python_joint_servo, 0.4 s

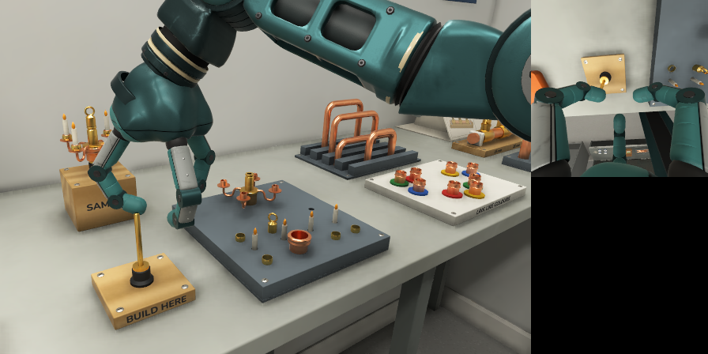R joints -12 14 95 19 -73 150, 501 124 84, 0 0 -100, -75 -67 0, 43, tips 0 -30 136, 26 15 136, -26 15 136. Torso joints 825. Camera 164 362 286, 60 -72 -36, -76 -65 4
arm.servo_j([-0.207, 0.242, 1.654, 0.339, -1.280, 2.624])
arm.gripper.move(0.043)
arm.move_thumb(0.000, -0.030, 0.136)
arm.move_index(0.026, 0.015, 0.136)
arm.move_middle(-0.026, 0.015, 0.136)
torso.move(0.825)

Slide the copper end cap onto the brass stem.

arm.servo_j([-0.045, 0.066, 1.796, 0.318, -1.236, 2.651])
